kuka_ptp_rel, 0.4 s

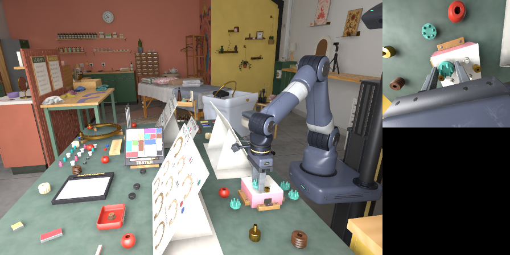R joints -33 34 79 0 67 29, 456 263 82, 0 0 -100, 7 -100 0, 42. Torso joints 411. Base. Camera 736 997 547, -6 -95 -31, -100 7 -3

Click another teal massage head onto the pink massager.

PTP_REL {A1 0.52, A2 0.03, A3 -5.95, A4 0.00, A5 5.92, A6 -0.50}
